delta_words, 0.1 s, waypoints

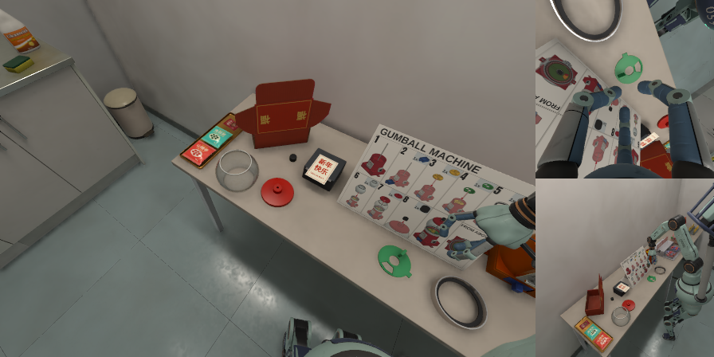R 470 565 183, -29 96 -7, -94 -27 18, 33, tips 0 -14 147, 26 15 147, -26 15 147. Base. Camera 736, 0 83 56, 100 0 0

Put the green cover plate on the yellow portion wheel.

R left 34 down 63 away 14 tipnear 1 ccw 11 tipright 1 open 1t500500500i500500500m500500500 B500500500
